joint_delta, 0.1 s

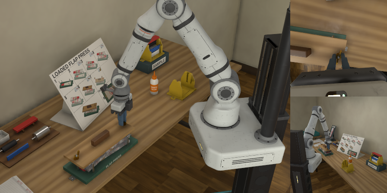R joints 15 29 126 -1 25 20, 461 -109 904, 0 0 -100, -56 -83 0, 16. Torso joints 547. Base. Camera 587 1209 1943, -14 -81 -57, -99 17 0

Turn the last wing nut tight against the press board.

R500500500500500559494 B500500500
